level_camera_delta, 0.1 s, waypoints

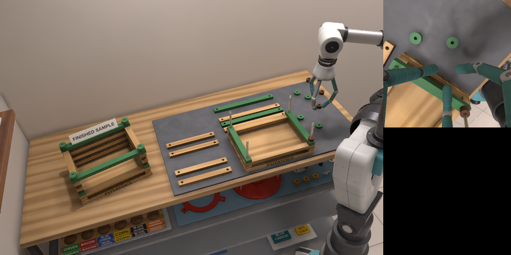R 415 987 1184, -4 100 1, 36 2 -93, 30, tips 0 -22 199, 19 10 200, -18 11 199. Base. Camera 1144, -7 66 74, 99 11 0

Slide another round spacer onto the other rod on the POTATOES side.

R539561596501498500499t500500500i500500500m501500500 B500501500
